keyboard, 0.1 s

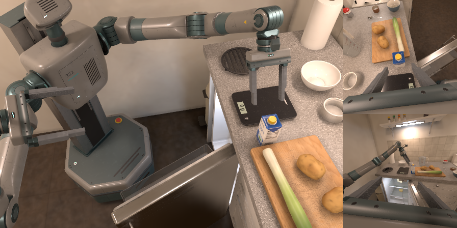R -319 610 492, 87 31 39, 34 21 -92, 128. L 268 754 619, 6 86 -50, -99 -1 -14, 82. Camera 1834, -6 79 60, 100 8 0

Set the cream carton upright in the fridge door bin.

-
